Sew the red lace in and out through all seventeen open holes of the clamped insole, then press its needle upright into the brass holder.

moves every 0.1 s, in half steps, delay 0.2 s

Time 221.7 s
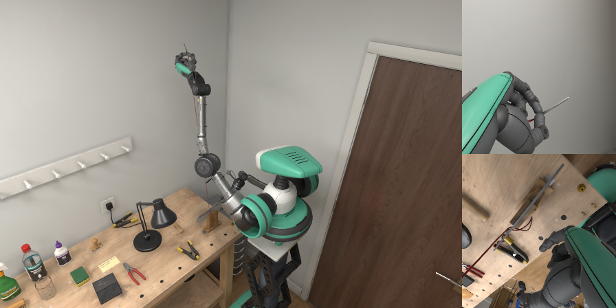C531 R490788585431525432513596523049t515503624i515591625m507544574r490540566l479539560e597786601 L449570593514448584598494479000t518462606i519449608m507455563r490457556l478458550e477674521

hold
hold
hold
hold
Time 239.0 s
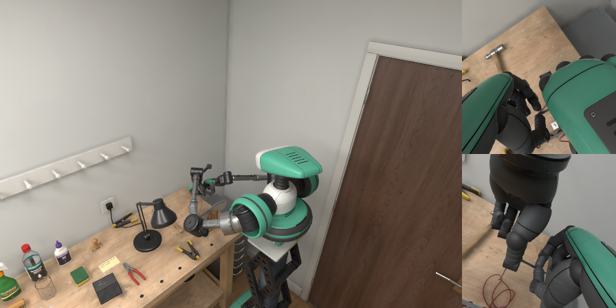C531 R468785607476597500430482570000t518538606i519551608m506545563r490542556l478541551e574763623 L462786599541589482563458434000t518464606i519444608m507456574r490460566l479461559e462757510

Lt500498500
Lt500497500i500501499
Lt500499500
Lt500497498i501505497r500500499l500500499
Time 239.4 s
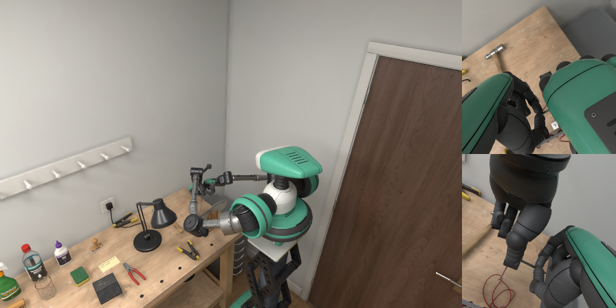C531 R468785607476597500430482570000t518538606i520551608m506545563r490542556l478541551e574763623 L462786599541589482563458434000t518462607i519448609m507456574r490460566l479461559e462757510

Lm500500498r500500498
Lt500497498r500500497l500499498
Lt500496498i501505497m500500497
Li501506497r500500498l501499498
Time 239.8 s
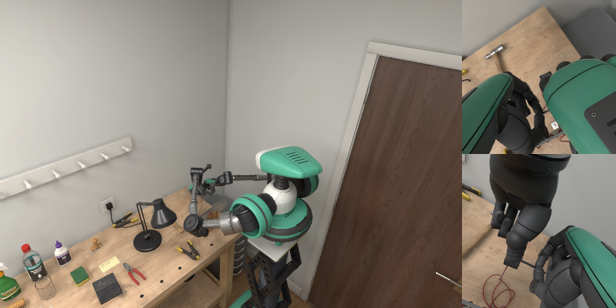C531 R468785607476597500430482570000t518538606i520551608m506545563r490542556l478541551e574763623 L462786599541589482563458434000t518462606i519448608m507456573r490460565l478461559e462757510

Lt500495497m500500498r500499498
Rt502512493i502488492r500501499 Lt501494497i502507496m500500498l500500498
Rt501504498i501496498r500501500 Lt501493496i502508495r500500498
Rt500499500i500501500r500499500
Rt500499500r500499500 Lt500491496i499509494m500500499
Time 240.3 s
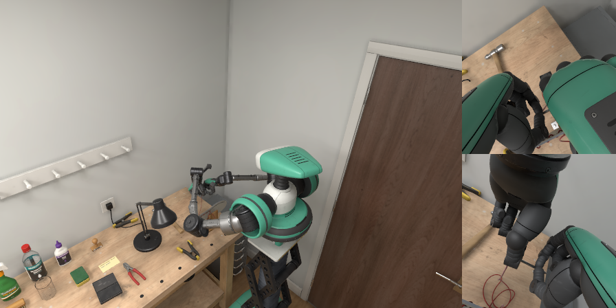C531 R468785607476597500430482570000t518538606i520551608m506545563r490543556l478541551e574763623 L462786599541589482563458434000t518462606i522448609m507456569r490459562l479460556e462757510

Rt500498500i500502500 Lt502491495i502509494r499499499l500500499
Rt500497500i500503501
Rt500494500i499507500m500500502r500500501l500499501 Lt501490494i501510493m500500498r500499499
Rt500492500i498510499m500499505r500498503l500499504
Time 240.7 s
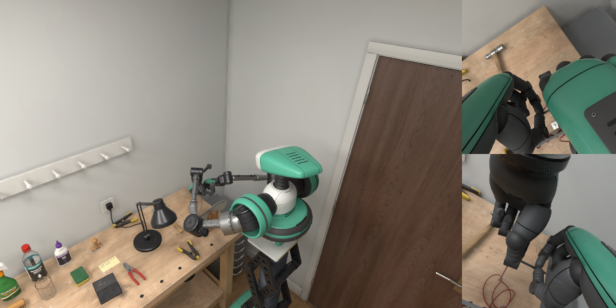C531 R468785607476597500430482570000t518536606i520552608m506545563r490542556l478541551e574763623 L462786599541589482563458434000t518462606i520449608m507456568r490459560l478460555e462757510

Rt500496500m500498507r500499506l500499503 Lt502488493i502511492r500500499l501499499
Rt500500501i499504500m500499507r500499504l501499506
Rt500502500m500500506r500500503l501499504 Lt503487492i503512491m500499499r500500499
Rm500500502r500500502l501499504
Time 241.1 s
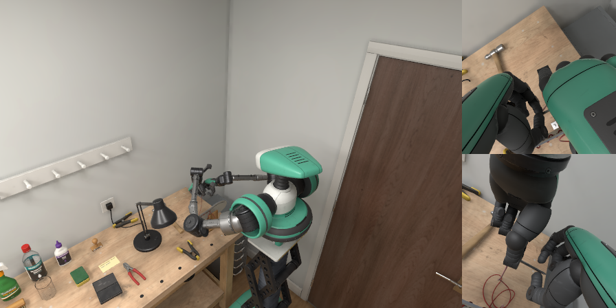C531 R468785607476597500430482570008t518530606i518562607m506543569r490540561l478540555e574763623 L462786599541589482563458434000t517462606i519449608m507456566r490458559l479459554e462757510

R502498501m500500502r500500502 Lt503486491i503513490m500500499r500499499l500500499
R507492504r500500502
R512484508498500501500r500500502 L498500499500502500500t503485490i503514489m500500499r500499498
R522480512496504501500r500500502 L492498498502506501500
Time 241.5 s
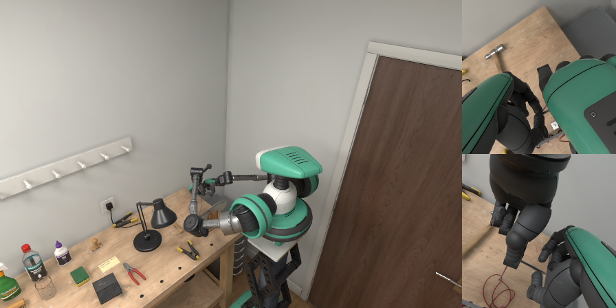C531 R468785607476597500430482570007t518531606i518563608m506543573r490540564l479539559e574763623 L462786599541589482563458434000t517462606i519449608m507455565r490458559l479459553e462757510

R529480514492508500500 L485496494504512499500t503484490i504515489m500499498l500499499
R536484514484514500500 L475496487508520500500t502488492i502512491
R538488512477518500500 L466496480511528499500t502492496i502508495r499500498l500499499
R541494511475524500500 L460496479513532499500
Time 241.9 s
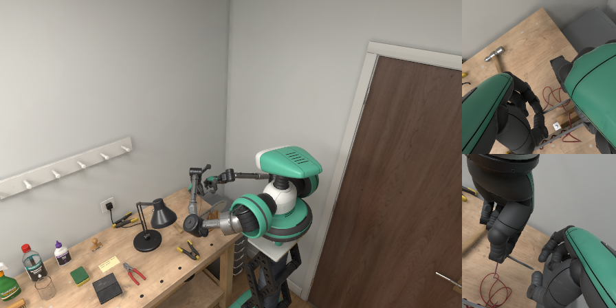C531 R473781610475597497433485573006t518531606i518563608m506543574r490540566l479539560e579762625 L460785598540590481558459430000t517462606i519449608m507455564r490457557l478459552e461756508

R542498512474528497500 L457496476513534499500r500500499
R543502510474528495500 L456494478513536497500t502491495
R540502507474528495500 L456496478513536497500i502509494
R537506502474530495500e514508495 L461498483513536497500t502489493i502511492
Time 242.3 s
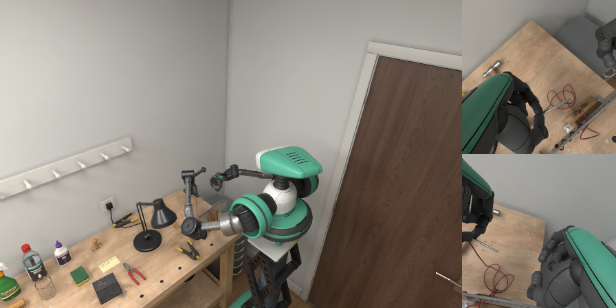C531 R481780612474595484447500585006t518531606i518563608m506543574r490540566l479539560e584765625 L452785594536591480540466415000t517462606i519449608m507455563r490457556l478458551e459756502

R532510496474532495500e510510492 L470504490513536497500t503487492i503512491
R526516486476530496500 L484510504515536498500t503486491i503514490
R522522479476530496500 L497520518515536500500t503484490i503515489
R519526474476530498500 L507526529515536500500t503483489
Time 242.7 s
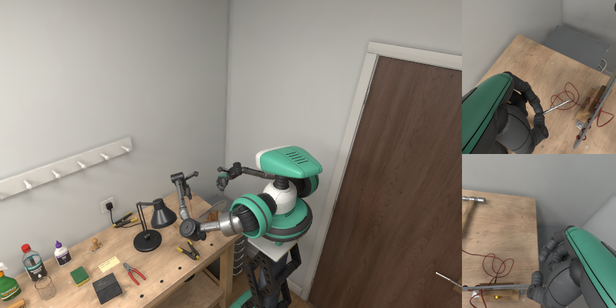C531 R488781611472592473464516592006t518531606i518563608m506543574r490540566l479539560e586766624 L445785591533592480519473406000t517462606i520449608m507455563r490457556l478458551e459755501

R519526474476530498500 L513530535515536500500i504516488
R519526474475530500500 L517532536515536500500
R520526472475530501500 L517532536515536500500
R518526472475528501500 L518530534514536502500
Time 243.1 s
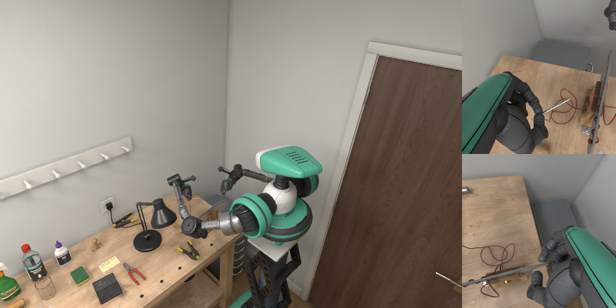C531 R492786606467587464485532593006t518531606i518563608m506543574r490540566l479539560e587772619 L445790596529594481493483402000t517462606i519449608m507455563r490457556l478458551e460755507

R516526473474526503500 L520530532516536502500
R509526475472526505500 L525530532516536502500
R500528475471526507500 L528532528516534502500
R489528478471524507500 L531532525516534502500
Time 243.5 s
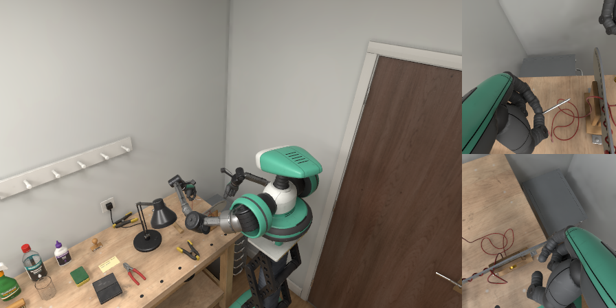C531 R496791600456578456505551586006t518531606i518563608m506543574r490540566l479539560e592779612 L449797604524596485465494407000t517462606i519449608m507455563r490457556l478458551e465756517

R482528483469522506500e505520472 L531530523516536500500
R478528482469522506500 L532528521514534502500t503485490i503514489
R476528483469522508500 L530526519512532501500t503486492i503513491
R474528481467522508500 L526522511510524501500t503490494i502509494m500500499l500500499
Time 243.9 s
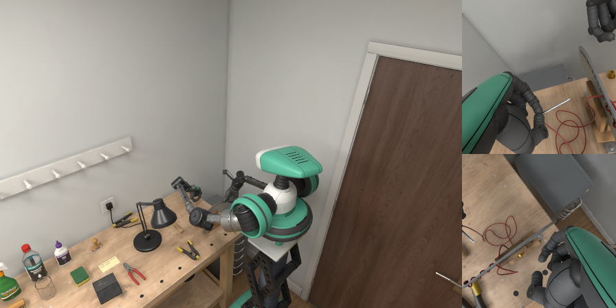C531 R493797595445565448516569571006t518531606i518563608m506543574r490540566l479539560e593784605 L455804610520598490442503418000t517462606i519449608m507455563r490457556l478458551e469755525

R476526483467522506500 L522516504508518500500t502492495i501508495
R474526481470522504500 L513508497
R474526481470524504500 L507502498i500508495l501500500
R475526485472522503500 L502500499500500500500
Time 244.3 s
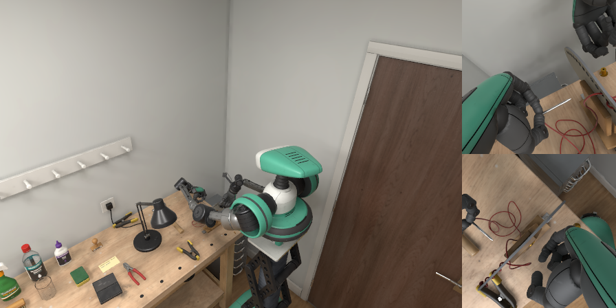C531 R487802591433550445522584549006t518531606i518563608m506543574r490540566l479539560e592788597 L460808612518598494430508429000t518462606i523449608m507455562r490457555l478458550e471756528

R475522491477518502500
R480514499485512502500e491502494
R482506504491508502500e494496509
R488502507e492496512
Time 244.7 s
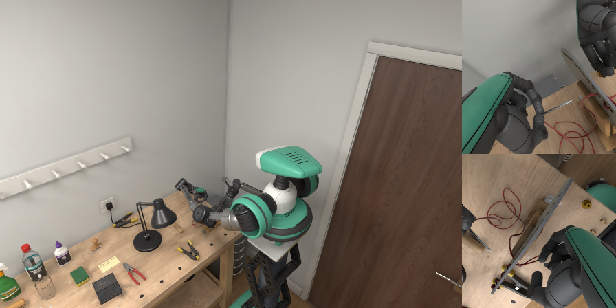C531 R481807589425538446526592529006t518531606i518563608m506543574r490540566l479539560e591790592 L461808612518598494430508429000t517462607i521449608m507455562r490457555l478458550e472756527

R492502506498502499500 Lt504491495
R497500503
hold
hold
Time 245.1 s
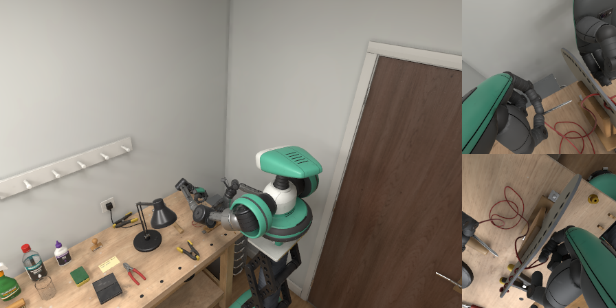C531 R479807590423537448526593526006t518531606i518563608m506543574r490540566l479539560e590789594 L461808612518598494430508429000t517462607i521449608m507455562r490457555l478458550e471756527

hold
hold
L501500498
L503500495503498503500
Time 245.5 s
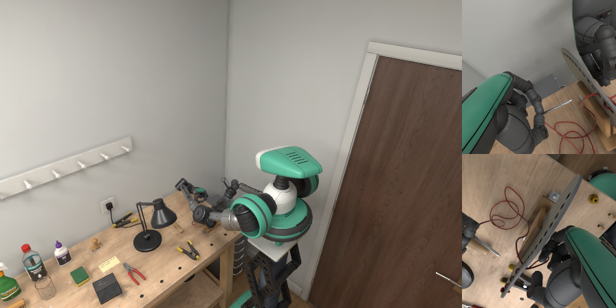C531 R479807590423537448526593526006t518531606i518563608m506543574r490540566l479539560e590789594 L461808612518598494430508429000t517462607i521449608m507455562r490457555l478458550e471756527

L506500491506492508500
L509498488508490508500
L512498487510488509500e489530443
L512498487510490509500
